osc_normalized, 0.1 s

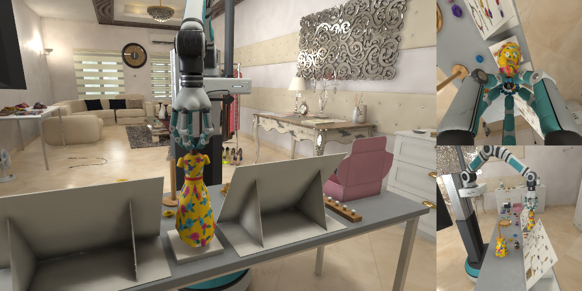R 654 -241 332, 0 0 -100, 24 -97 0, 34, tips 0 -24 147, 23 -8 146, 15 20 147, -15 20 147, -24 -8 147. Base. Camera 1306 -432 493, -90 37 -24, 38 93 1

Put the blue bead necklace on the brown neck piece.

[0.001, 0.000, -0.026, 0.000, 0.000, 0.000, 0.76, 0.000, 0.000, 0.000, 0.000, 0.000, 0.000, 0.000, 0.000, 0.000, 0.000, 0.000, 0.000, 0.000, 0.000, 0.000, 0.000, 0.000, 0.000]
